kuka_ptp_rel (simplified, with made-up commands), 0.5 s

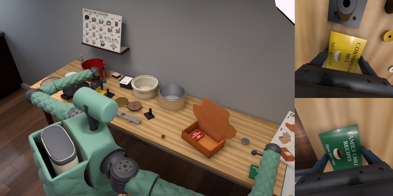R joints 83 63 -87 86 87 -86 -94, 829 -544 14, 0 0 -100, 89 46 0, 99. L joints 109 112 -110 110 82 -90 -68, 417 800 14, 0 0 -100, -92 -39 0, 89. Torso joints 598. Base. Camera -215 -872 1289, 45 65 -62, 81 -58 -2

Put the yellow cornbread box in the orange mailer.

R: PTP_REL {A1 0.09, A2 0.04, A3 0.04, A4 0.03, A5 0.05, A6 -0.11, A7 -0.02}
R: GRIP(89.5)
L: PTP_REL {A1 0.06, A2 -0.09, A3 3.36, A4 0.44, A5 1.17, A6 -3.29, A7 0.15}
L: GRIP(79.3)
SET_torso({t1 -1.7})
